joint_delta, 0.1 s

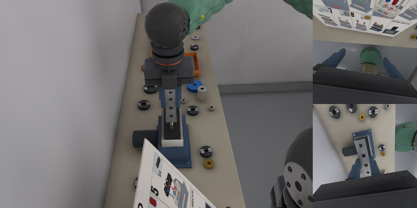R joints 117 36 -101 101 -68 91 -35, 750 -94 177, 0 0 -100, -99 -15 0, 25. L joints 120 61 -89 125 -62 103 -112, 553 264 233, 0 0 -100, 0 -100 0, 110. Torso joints 467. Camera 666 402 633, 18 -72 -67, -98 -17 -8

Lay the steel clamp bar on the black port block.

R495501499503496496502475
